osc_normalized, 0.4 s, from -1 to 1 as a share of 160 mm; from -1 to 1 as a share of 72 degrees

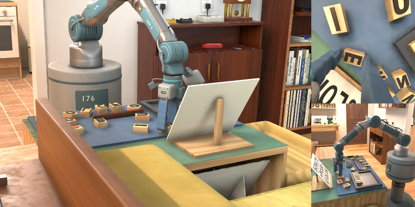R 690 172 30, 0 0 -100, -64 77 0, 56. Base. Camera 2029 -358 515, -91 32 -28, 33 94 2

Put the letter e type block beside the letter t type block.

[0.001, 0.000, 0.001, 0.001, -0.006, 0.000, 0.09, 0.000, 0.000, 0.000]
